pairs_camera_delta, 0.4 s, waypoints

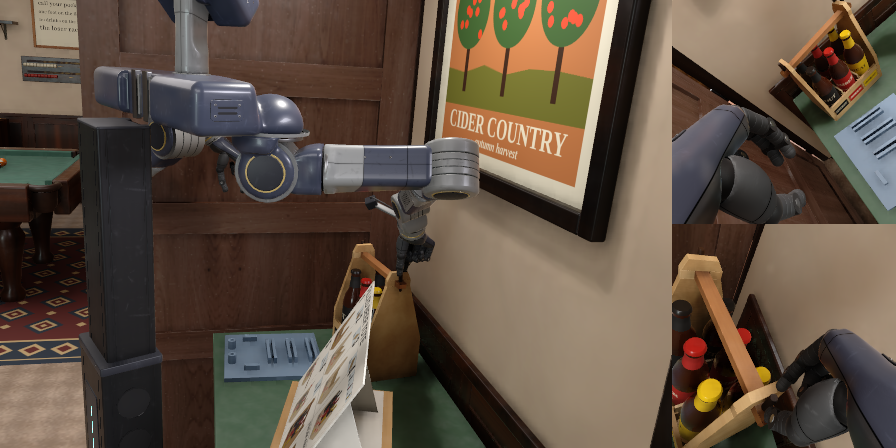R 165 109 1430, -18 90 39, 49 -27 83, 8, tips 15 30 125, 16 63 126, 6 43 73, -10 40 65, -22 40 58. L -279 -100 1593, -6 96 26, -99 -3 -12, 31, tips 15 -24 125, 24 -70 125, 7 -70 125, -10 -40 66, -22 -39 59. Base. Camera 788, 6 -96 -27

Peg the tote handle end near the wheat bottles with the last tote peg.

R: position x=+3 y=-15 z=-7 grip=+17 thumb thumb_x=+0 thumb_y=-14 thumb_z=+0 index index_x=+0 index_y=+14 index_z=+0 middle middle_x=+0 middle_y=+1 middle_z=+1 ring ring_x=+0 ring_y=+0 ring_z=+1 little little_x=+0 little_y=-1 little_z=+1 | L: position x=+0 y=+0 z=+0 grip=-1 thumb thumb_x=+0 thumb_y=+0 thumb_z=+0 middle middle_x=+0 middle_y=+1 middle_z=+0 ring ring_x=+0 ring_y=+0 ring_z=+0 little little_x=+0 little_y=+0 little_z=+0 | base forward=+0 left=+0 turn_left=+0.0
